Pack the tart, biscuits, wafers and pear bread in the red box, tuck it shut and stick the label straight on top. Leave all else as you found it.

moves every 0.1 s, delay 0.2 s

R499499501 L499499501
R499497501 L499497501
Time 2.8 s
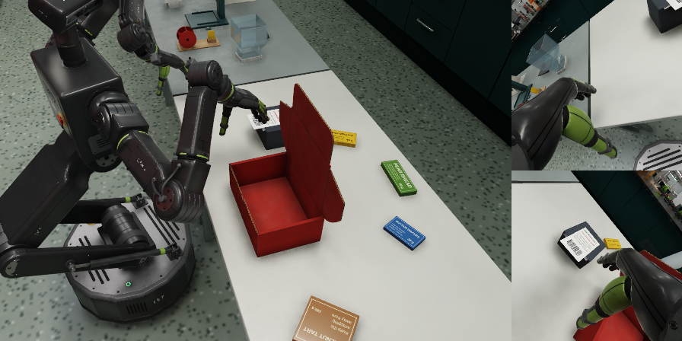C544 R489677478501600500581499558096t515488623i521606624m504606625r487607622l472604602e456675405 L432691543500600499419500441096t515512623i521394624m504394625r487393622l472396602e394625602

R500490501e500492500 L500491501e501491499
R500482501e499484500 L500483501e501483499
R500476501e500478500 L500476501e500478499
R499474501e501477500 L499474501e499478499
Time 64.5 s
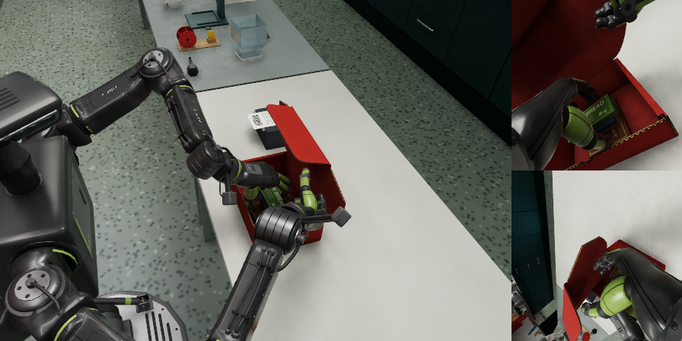C544 R529658400515500599540591494066t515507625i523588626m506588625r490540565l479539559e473661295 L506693419519598506406520471068t515495624i524413625m506412625r490460566l479461559e439636478

hold
R499498499t500495500i500506500m500506500 L499497501t500507500i500493500m500494500
R497498488t500484499i500516499m500517500 L501486501t500520497i500485500m500482500
R495497475 L501475504499499499500t500523496i500486500
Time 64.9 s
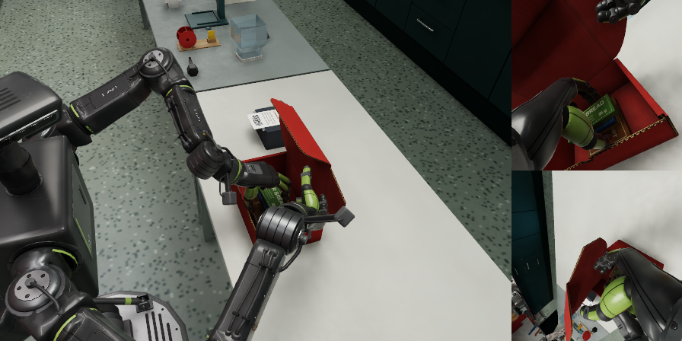C544 R529657399515500599539592494071t515504624i523589626m506589625r490540566l478539560e473661295 L506693419519598506407520471068t515495625i524413625m506412625r490460566l479461559e439636478

R493497467497501497500i500508499 L494474512495495495500t500514497e488490513
R492498467494502493500i500502499 L486480521491492492500t500507498i500496499e482493524
R494499479491504490500 L484487528488491490500t500501499e480500530
R497502494489504488500 L485494530488490490500t500497501
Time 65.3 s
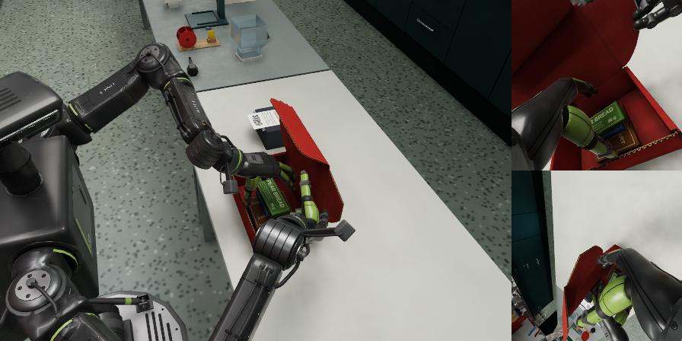C544 R528657390516501599540591492096t515488623i523605624m506606625r490540566l478539560e468661288 L506685421522597504408522468096t515514622i524397625m506395625r490460566l479461559e437633480

R499504503488504488500 L486498530488489491500
R499505504488505488500 L486498529488490491500t500497501
R498504504488505487500e503493504 L486498528488490490500
R498503504488505487500e504491506 L486498528488489490500
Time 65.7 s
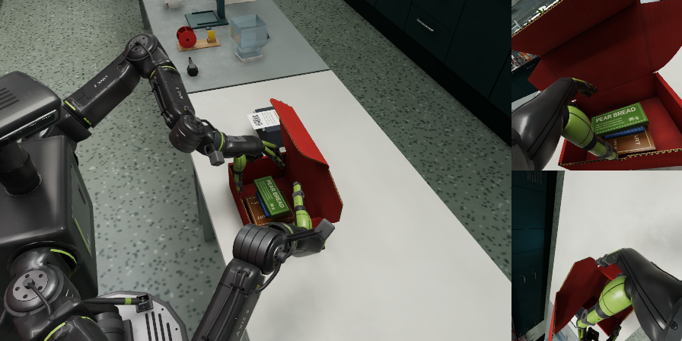C544 R527658385522513597554581477096t515488623i523602626m506606625r490540566l478539560e465660285 L500681433536593491418528450096t515514622i524394624m506394625r490460566l479461559e428635493

R498503504488505487500 L485498528488489490500
R498504505488505487500 L486498528489490490500e476511522
R499504506488505487500 L486498528489490490500
R499504505489505487500 L487498528488489490500
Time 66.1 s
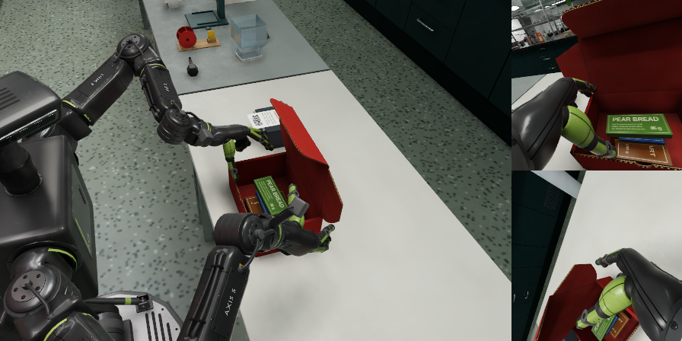C544 R527661386533525591565563459096t515488623i523602626m506606625r490540566l478539560e466657287 L495680445552584482432528433096t515512623i524394624m506394625r490460566l479461559e418641505

R498504505489505487500 L489497527488489490500
R498505505488505488500 L492495525488490490500
R498505505488505488500 L496493522488490490500
R499504505488504487500 L500492520488489490500
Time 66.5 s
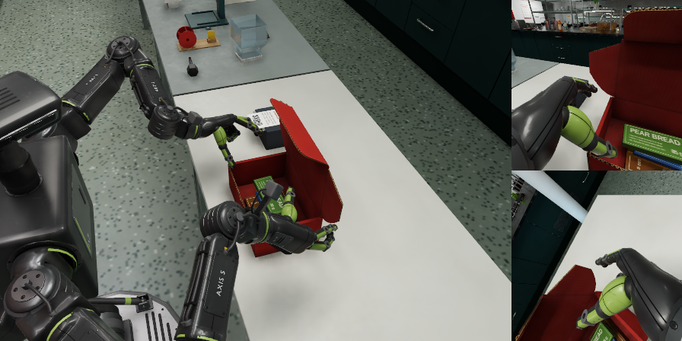C544 R527663388545533583572541444096t515488623i523602626m506606625r490540566l478539560e470656292 L491679457567571477447524418096t515512623i524394624m506394625r490460566l479461559e408647513

R501505505488505487500 L505490517489489490500e495504504
R504505507489506488500 L510487515489490490500e500501500
R511503513491509490500e518509531 L515485512489489490500
R520502518492511492500e522516542 L520485510489488490500e516508495
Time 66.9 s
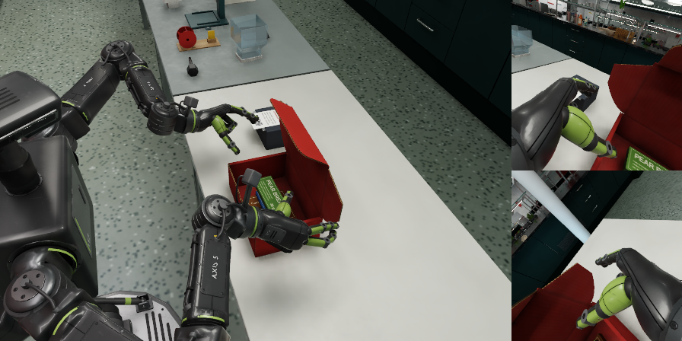C544 R528666390558537573573516434096t515488623i523602626m506606625r490540566l478539560e474656298 L492675466580556477464514408096t515512623i524394624m506394625r490460566l479461559e403651516

R523502518496510496500 L529487508491487491500e529516489
R520500515499508498500 L537489506493486493500e538521483
R511500508500505499500 L535495502497488497500e537520480
R502498501500502500500 L525497500500491499500e528511482
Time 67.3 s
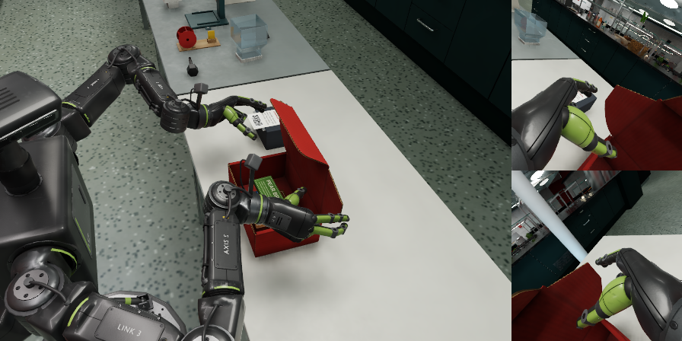C544 R536667396571538560564500423096t515488623i523602626m506606625r490540566l478539560e482660313 L501668471590541484482503402096t515512623i524394624m506394625r490460566l479461559e410655514

L513497499500495499500
hold
hold
hold
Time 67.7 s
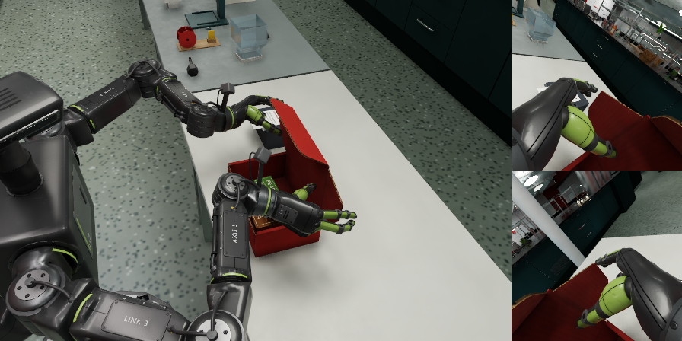C544 R539667397574538556561500420096t515488623i523602626m506606625r490540566l478539560e483660317 L514667472592538496495500400096t515512623i524394624m506394625r490460566l479461559e422660507

hold
R499499500
L499499499
R499499499 L499499498
hold
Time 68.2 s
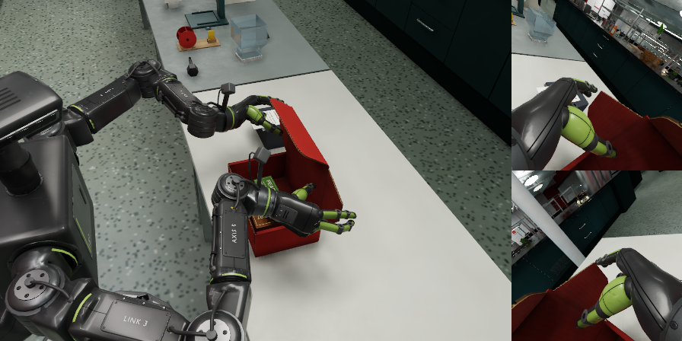C544 R539667398574538556561500420096t515488623i523602626m506606625r490540566l478539560e483660317 L514667472593538496495500400096t515512623i524394624m506394625r490460566l479461559e422660507

hold
hold
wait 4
R493501505 L497499493
R487503509 L495499486
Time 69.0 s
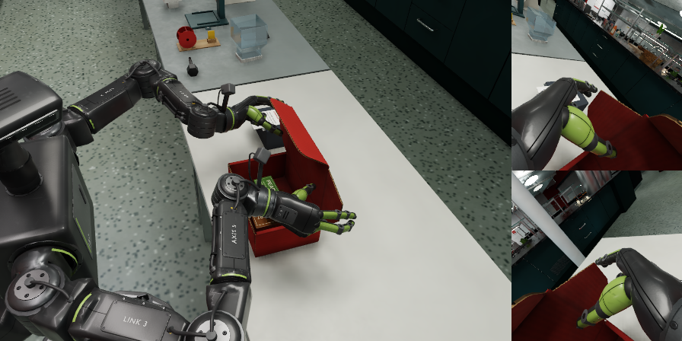C544 R539667397574538556561500420096t515488623i523602626m506606625r490540566l478539560e483660317 L514667472593538496495500400096t515512623i524394624m506394625r490460566l479461559e422660507

R481502508 L489499484500501500500
R477500504 L484498485
R474499503500498500500i501503499 L481498485500503500500e498497502
R474499504500495500500 L481498483500506500500m501501501e496496503
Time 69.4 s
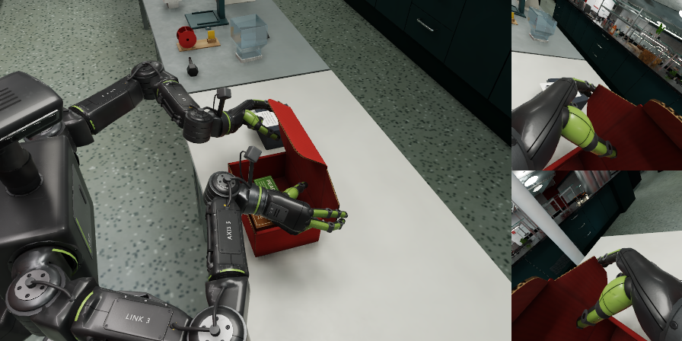C544 R533668400574538556560500420096t515488623i523605624m506606625r490540566l478539560e484660319 L510667467592538495495500400096t515512623i524392623m506393625r490460566l479461559e424660505

R475498504500491500500i501498501 L482498482500509500500i500507502m501503501
R476499505500488500500m500498501 L484498482500512500500i501509503m501504501
R477499505500485500500i501495502m500498501 L486499482500516500500i501509503m501505501
R478500506500483500500i501494502 L487500482500518500500i501508503
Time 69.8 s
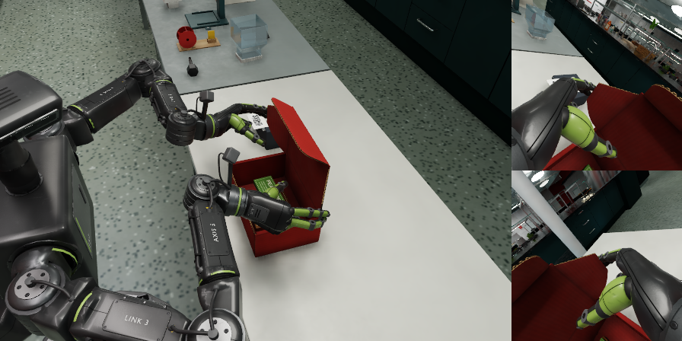C544 R523668401569538562567500425096t515488623i523610623m506607625r490540566l478539560e483660318 L502667460592538487486500401096t515512623i523390622m506391625r490460566l479461559e422660507

R481500506500482500500i500494502e492510479 L489500484500519500500
R484499506500481500500i500494502e490511476 L491499488500519500500m500499500e475500514
R487499505500481500500 L493499490500519500500
R489498505500481500500 L494498491500518500500i499503501
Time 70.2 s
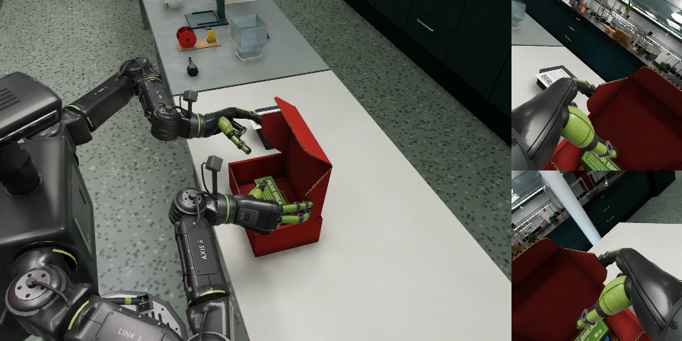C544 R514668404552538577583500444096t515488623i524606624m506606626r490540566l478539560e481663310 L497667453586538464462500408096t515512623i524396625m507395626r490460566l479461559e415661512

R492499504500481500500 L496500493500518501500i500503501
R496498502499482500500m500501500 L498499498502518502500i499504501
R503498492494483501500 L498499510505517505500
R509497481490485502500i500498501 L496498521507514508500i499504501
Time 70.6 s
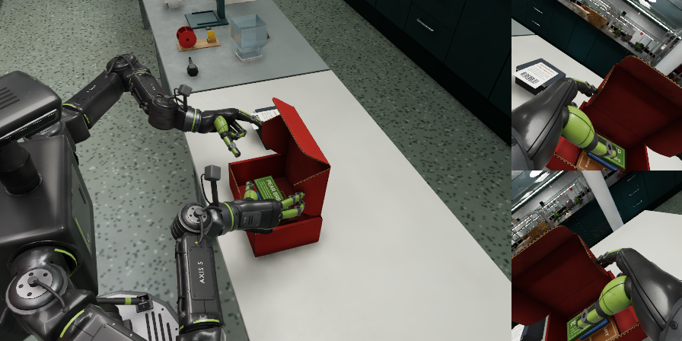C544 R509668406529538588595500469096t515488623i524605625m506606626r490540566l478539560e476666300 L495667449573539443439500421096t515512623i524397625m507394626r490460566l479461559e404662517

R511496476488487502500 L495496526508513509500
R512495476488487502500i500501500 L496496527509514509500
R514493482490485503500e489487489 L501493523506515508500i500502500
R517490488493484504500 L508490519503515508500e500490499
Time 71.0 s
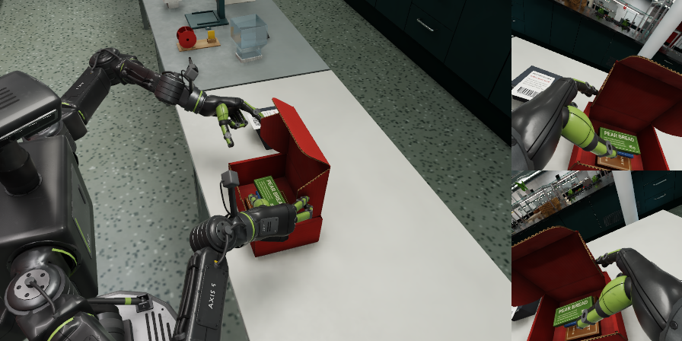C544 R513668398509552585599500489096t515488623i524604625m506607626r490540566l478539560e468662289 L493667457555552435423500436096t515512623i523400626m507394626r490460566l479461559e392659521

R520486494496484505500 L513487516500516507500i501501500e509490497
R520484499498483506500i500502500 L516485512498517506500i501495499
R520484503500483506500 L518486510496517505500i501493499
R520485504504483506500 L518487508494516503500i500494499
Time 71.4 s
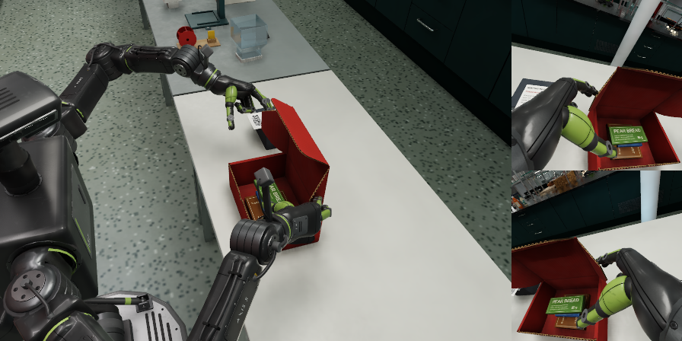C544 R520664394486559580599507512096t515488623i524604625m506607626r490540566l478539560e466658287 L496662465533559426411493455096t515512623i523401626m507394626r490460566l479461559e391656521

R516488505509485504500 L516490504491514498500
R512491505512489501500 L513492501489511494500
R509494504512493500500 L509495501490508493500
R506496503509495500500 L506496501493505495500
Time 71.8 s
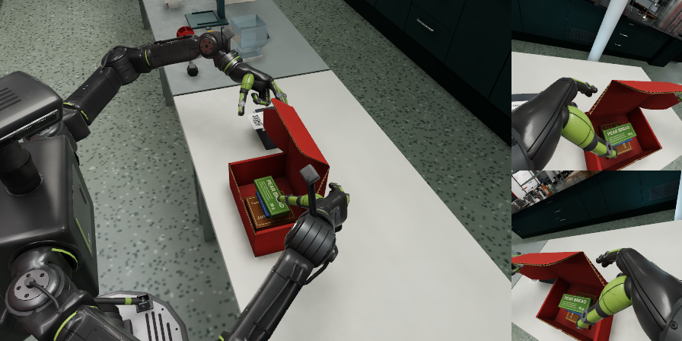C544 R527658396463551578593512536096t515488623i524605624m506607626r490540566l478539560e473659296 L504657468514551415403489477096t515512623i524395625m507394626r490460566l479461559e402657518

R502498502 L503498500496502497500
hold
R499499500501500500500
hold
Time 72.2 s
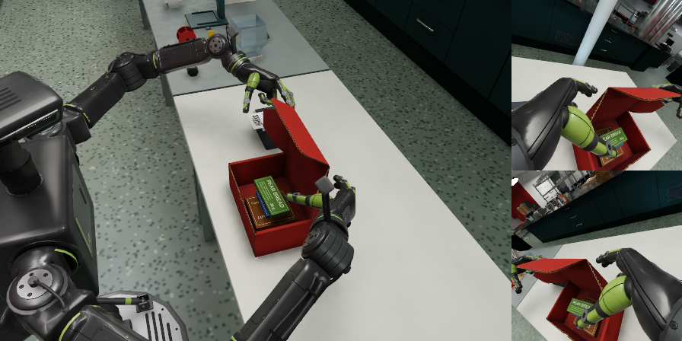C544 R530657397459543580590508542096t515488623i524605624m506607626r490540566l478539560e475664299 L506656468511542410401493484096t515512623i523396625m507394626r490460566l479461559e405662517

L499499500
hold
hold
hold
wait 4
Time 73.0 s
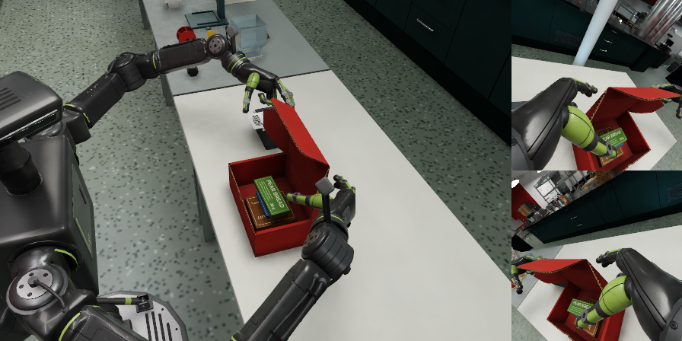C544 R530657397458542581590507543096t515488623i524605624m506607626r490540566l478539560e475664299 L506655468512542410402493484096t515512623i523396625m507394626r490460566l479461559e405662517

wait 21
R498499504504501499500 L502497494497500498500
R498500508508501499500 L505496488494500495500
R496500513508501500500 L505496484493500495500
R494499517506500500500 L505495481495500496500
R491498519504500500500e503499505 L504496479497500498500e507499496
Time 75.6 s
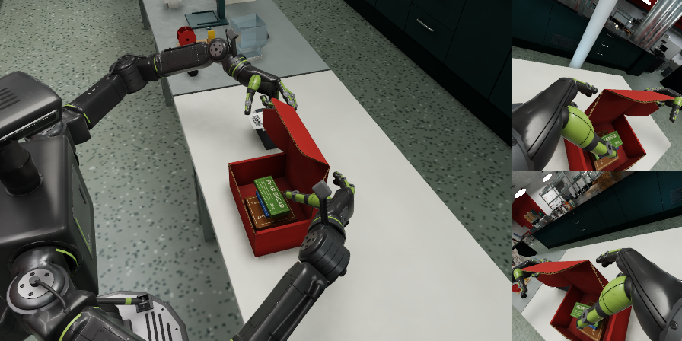C544 R529657399460536584591504542096t515488623i524605624m506607626r490540566l478539560e475666299 L508654465513536408401496484096t515512623i523396625m507394626r490460566l479461559e406663517

R489498520 L503498477e506495497
R488499519 L501498476
R487499519 L500499477
R484503514 L495502480
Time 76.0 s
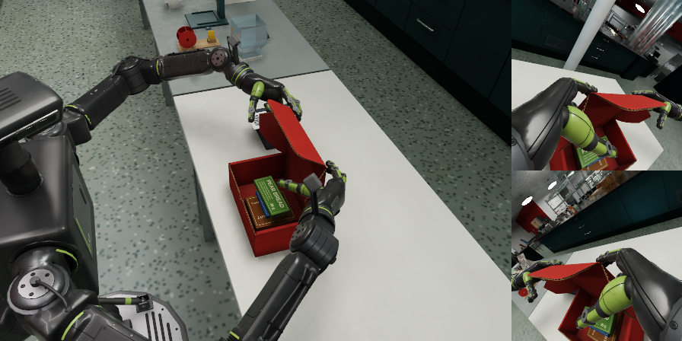C544 R526656408460532586591502542096t515488623i524605624m506607626r490540566l478539560e476666300 L510653455514532406401498485096t515512623i523396625m507394626r490460566l479461559e408664515

R481505507r499500501 L489504482
R478508502 L484508484i500498499
R478512499 L482511487r500500501
R479514498500499501500r500501501 L482515489
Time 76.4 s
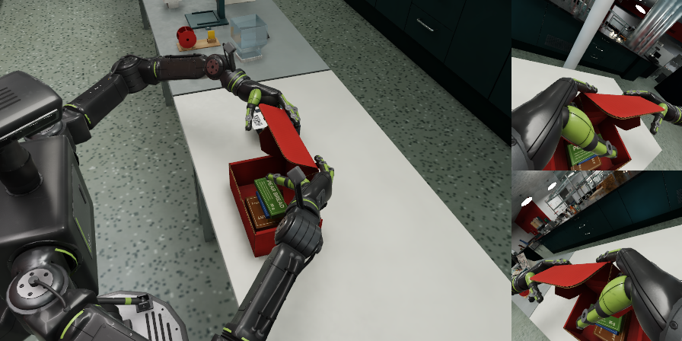C544 R520658412461533586591501541096t515488623i524605624m506607626r490540566l478539560e476665300 L507654449515533407401498483096t515512623i523396625m507394626r490460566l479461559e408662516

R481517497 L483518491
R484519497 L485520492i500497499
R487519497m500499500 L486520494500502500500
R491518493498496500500m499497500 L487518500501504501500i500496499
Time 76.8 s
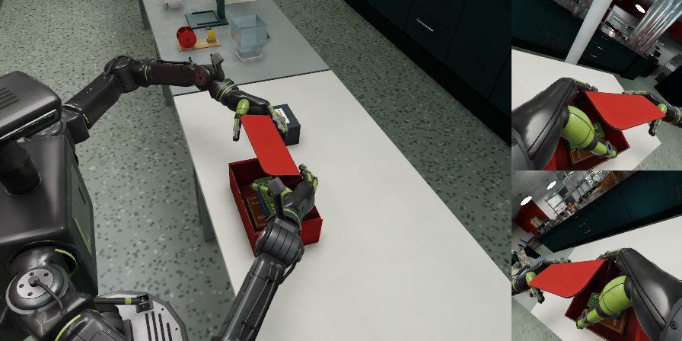C544 R512664410461533586591501541096t515488623i524606624m507608625r490540566l478539560e473667295 L500660446515533407401498484096t515512623i524396625m507394626r490460566l479461559e402664518

R494515488496493500500m498496500 L488515506503507502500i500499499m499502500r500499501
R497512484494490501500m498495500 L489512512504510504500i500501500m498503500
R500509481493488501500m497494501 L489509515505512505500m497503500e500503500
R499508482491488501500 L489508514507512506500
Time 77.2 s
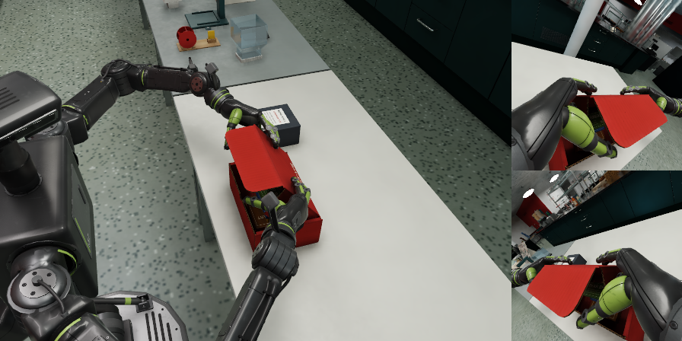C544 R509671407456536582588503547096t515488623i524606624m508609624r490540566l478539560e470670292 L495668447508536407401497490096t515512623i524394624m508392625r490460566l479461559e398668520

R498508485490489500500 L490507511508511506500m498503501
R496510491490492500500m498496501 L492509506508508505500r500500499
R496511495491496500500r500500499 L494510502507504504500
R497508498m498496501 L496507499504501503500
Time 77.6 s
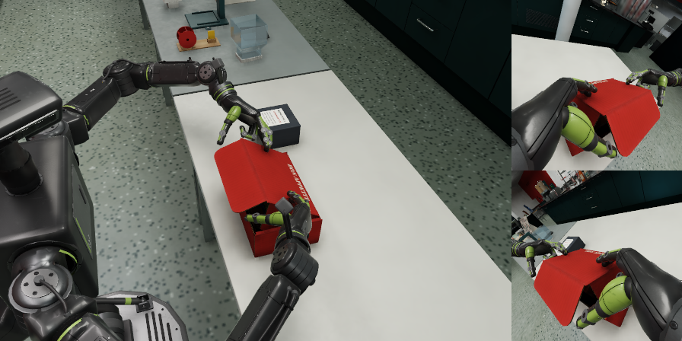C544 R508675399443545568580510560096t515488623i524606624m507607625r490541567l478539560e471671293 L490672452490545411401489506096t515512623i524394624m506394625r490460567l479461559e399668519

R498503499498500500500
Rm497497501
Lm501500500
hold
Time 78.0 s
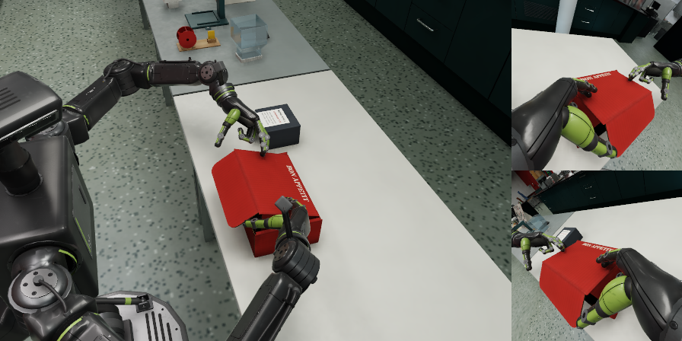C544 R507678399442549564578514561096t515488623i524606624m507606625r490541566l478539560e472671293 L489675452487549414401486507096t515512623i524394624m505395626r490460566l479461559e400667519

Lm501499499
Rm497498500
Lt500498501i500501501m500501500
R504493499 L503493502t500482502i500517502m500513501
R511484498e505490506 L510485506500501500500i500516501m500513500
R516474493498501499500 L515480516501501499500i500512500m500512500
R519468485496502497500m501500500 L518480529502501499500t500490500i500509500m500512500
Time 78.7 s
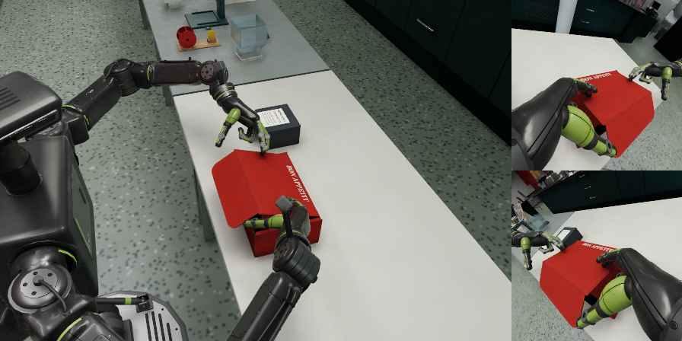C544 R508677399441550564578514561096t515488623i524606624m505605625r490541566l478539560e472670294 L489674453487549414401486507094t515507624i524399626m506398625r490460566l479461559e401667519

R511465486492503493500m502502500 L526487531505502498500t500487500i500512500m500512500
R497466495488504490500 L537497523508503497500t500487500i500511500m500512500e537487480
R488469503486505489500m501502500 L544505516510504496500t500490500i500511500m500512500
R486473507486505489500 L546508513511504495500t500491500i500511500m500512500
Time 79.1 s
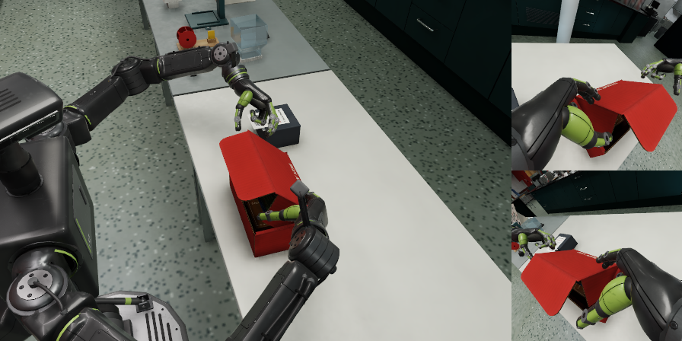C544 R515665394446556562580514558096t515488623i524606624m505605626r490541566l478539560e474663296 L499667463486552416401487509057t515489625i524417626m506416625r490460566l479461559e409664515

R486479510487505490500 L543513506512504495500t500498500i500506500m500505500
R487482513488505490500 L539515497512505495500t500496500i500504500m500505500
R487486515487504490500 L535518487512505495500t500497499i500503499m500502499
R487490520486504489500 L529523474513504494500t500499500i500502500m500502500
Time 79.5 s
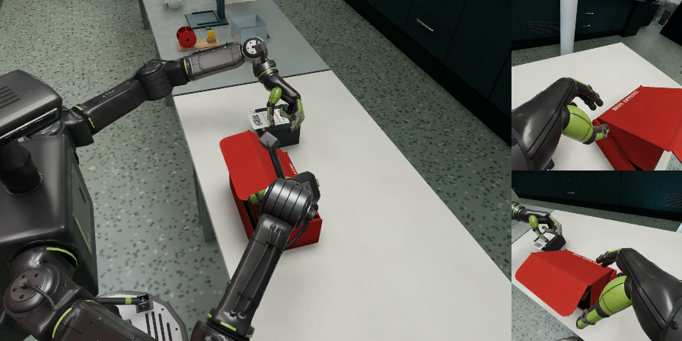C544 R510654396460575552587512549096t515488623i524606624m506606626r490541566l478539560e474650299 L518671469485565426401492513033t515477625i524430626m506429625r490460566l479461559e429659500

R487494524486505488500 L524526465513504494500t500495499i500503499m500502499
R486497529486505488500 L520527462512504494500t500499500i500499500m500501500
R488500530486505489500 L517525464511504495500i500499500
R488503531486505489500 L513519472509503496500
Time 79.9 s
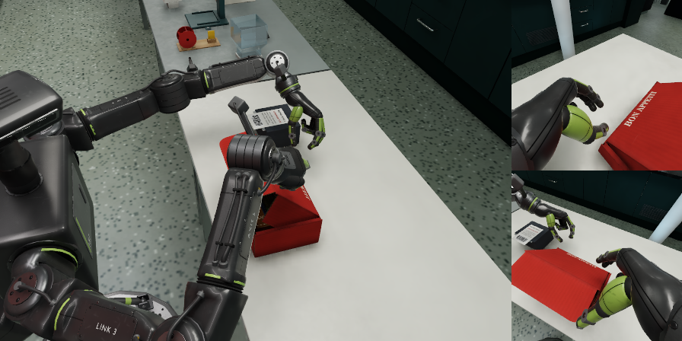C544 R506651404477590538591506540096t515488623i524606624m506606626r490541566l478539560e476639308 L532681460485578440402497519027t515475624i524433625m506432625r490460566l479461559e442658484

R488503532486505488500e497473544 L508512480506502497500
R488503532486504489500e494474546 L503505491
R489503530487504490500 L499501498
R491503524489504491500
